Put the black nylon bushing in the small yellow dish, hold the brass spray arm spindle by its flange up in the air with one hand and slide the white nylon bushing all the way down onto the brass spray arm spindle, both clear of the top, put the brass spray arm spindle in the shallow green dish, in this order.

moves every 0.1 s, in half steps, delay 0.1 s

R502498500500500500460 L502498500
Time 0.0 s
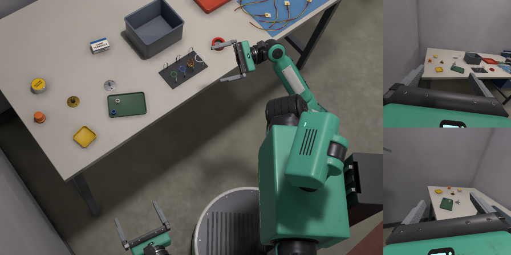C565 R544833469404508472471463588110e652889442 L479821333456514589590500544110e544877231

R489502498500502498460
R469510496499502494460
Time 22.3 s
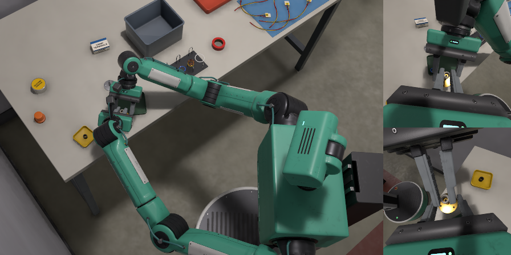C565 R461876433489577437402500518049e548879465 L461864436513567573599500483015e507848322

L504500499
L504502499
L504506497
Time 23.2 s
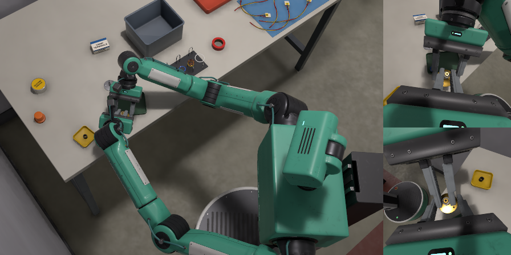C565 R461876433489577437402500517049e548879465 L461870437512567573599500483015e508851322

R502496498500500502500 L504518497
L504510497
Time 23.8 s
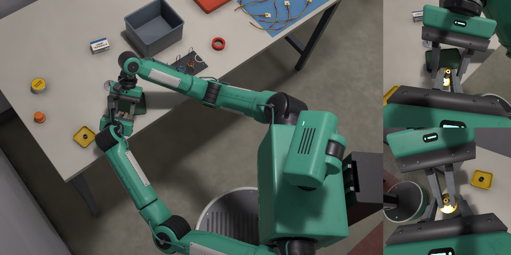C565 R461876433489577437402500517049e548879465 L461874436512567573599500483015e509853322

hold
hold
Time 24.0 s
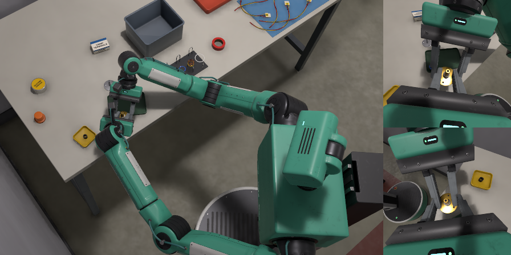C565 R461875433488577437402499517049e548879465 L461874436512567573599500483024e509853322

L501494494
L499488484
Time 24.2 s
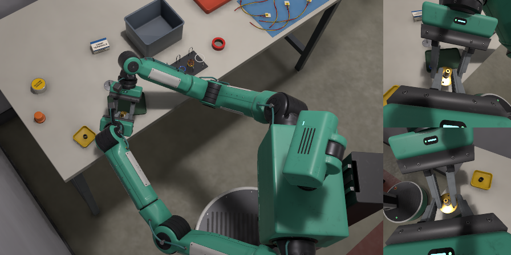C565 R461875433488577437402499517049e548879465 L461874436512567573599500483021e509853322

L498480472e495504487
L497472462e492504481
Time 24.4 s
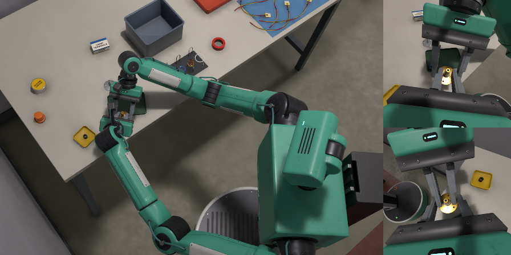C565 R461875433488577437402499517049e548879465 L461873435512567573599500483021e509853321

R502498508500502500500e502494512 L499468451500496500500
R503500528500506500500e514486532 L504464438500490500500
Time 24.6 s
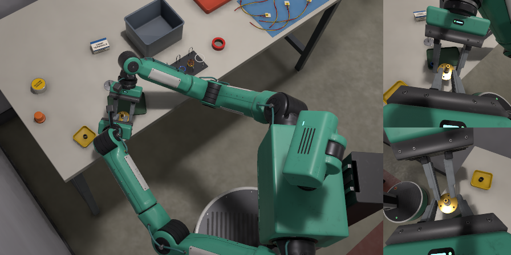C565 R461876432488577437402499517049e548880465 L460871431512567573599500483021e508854318

R504504552500512500500e531474555 L508464429500482500500
R504510573500518500500e541470563 L510464429500474500500
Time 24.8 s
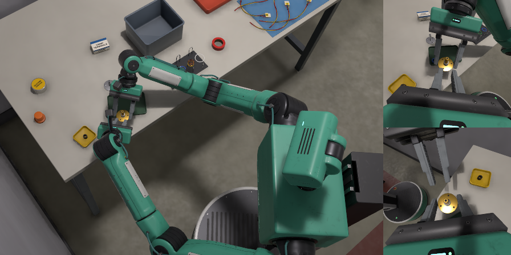C565 R461876435487577437402500519049e550878468 L460867425509567574599500487021e507856311

R506524580500522500500 L510466429500470500540
R504546571500522500500 L509468431500472500540
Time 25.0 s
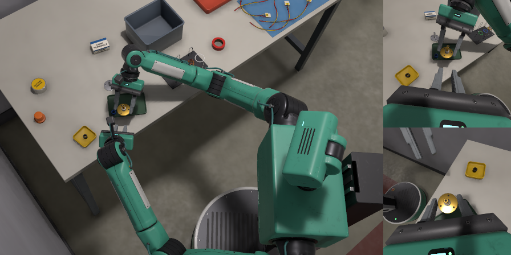C565 R461877441484577438403500524049e555875476 L461864419504567574600500494021e507859302

R502560551500520502500 L504472440500476498540
R501564524500516502500 L503480455500482498523
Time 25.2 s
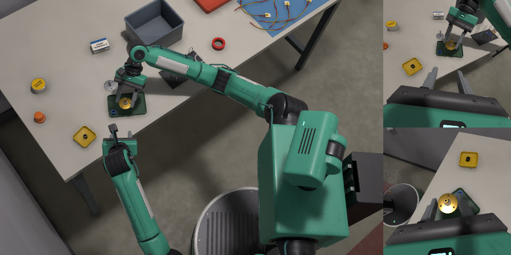C565 R461882452478576439406500534049e559875478 L462859409493567574600501508057e507861295

R501552506500512500500 L505486473500488500500
R502534500 L504492487
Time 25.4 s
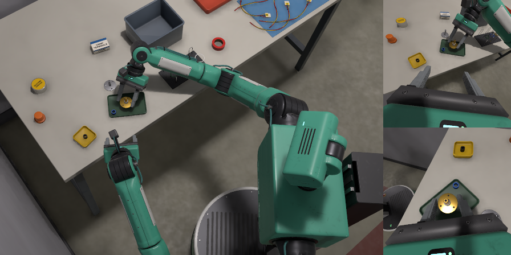C565 R461890455474576441408499540049e563878478 L462857404488567573599500516080e507862290

R502516498
hold
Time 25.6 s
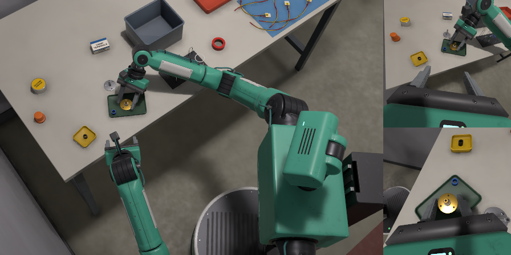C565 R461893455472576441409500542049e565879477 L462857403486567573598500518080e507862289

hold
R504500497
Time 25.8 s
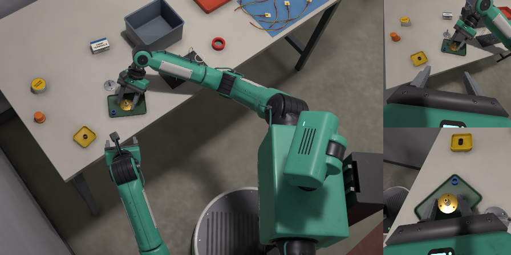C565 R461894455472576441409500542049e565879477 L462857403486567573598500518080e507862289

R504498497502500500510
R502498498502500500508
hold
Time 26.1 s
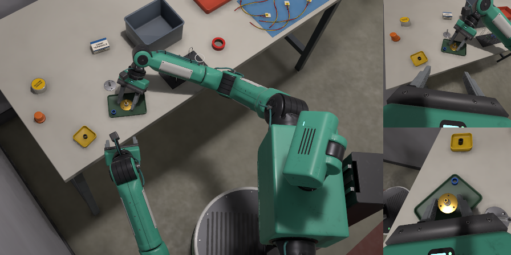C565 R461894455472576442409500543055e565879477 L462857403487567573598500518080e507862289

hold
R504494499
R505472503
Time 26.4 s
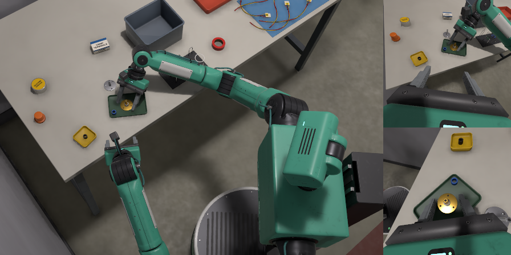C565 R461894455473577442409500542057e565879477 L462857403487567573598500518080e507862289

R508444511
R514418522
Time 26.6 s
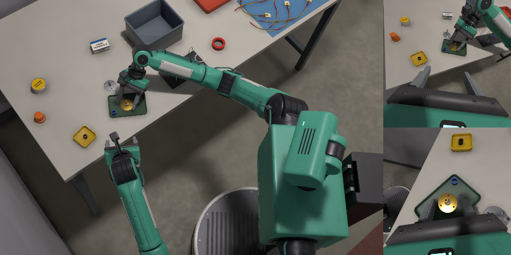C565 R461892456473577442409500542057e565879477 L462857403487567573598500518080e507862289

R518406531500500500523
R522406538
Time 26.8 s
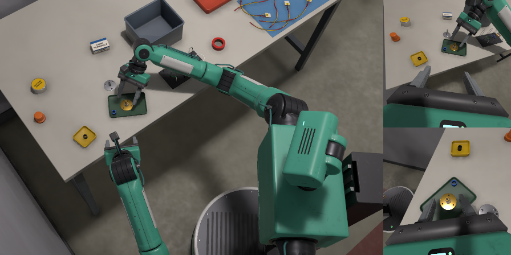C565 R463884458473577442410500543057e564876480 L462857403487567573598500518080e507862289

R523416542e503444548
R519434535e509446547
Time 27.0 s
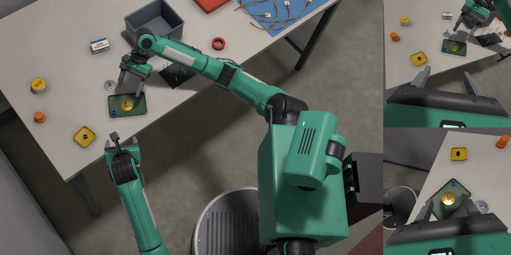C565 R465873463472577442410500543079e563872483 L462857403487567573598500518080e507862289

R515452524e506460531
R508474509e503478516
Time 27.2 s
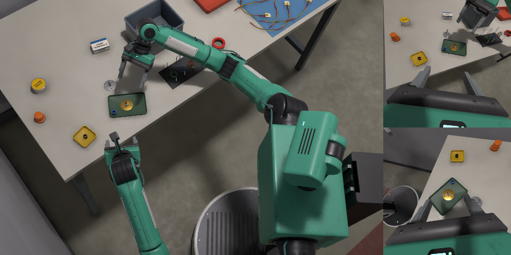C565 R467866467472577442410500543080e565865489 L462857403487567573598500518080e507862289

Re499490506 L502498498
hold
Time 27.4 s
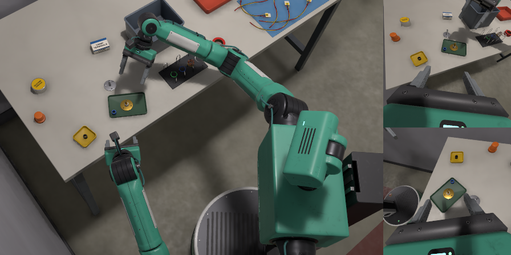C565 R468863469473577442409500543080e565862491 L462857403487567573598500518080e507862289

R502498500
hold
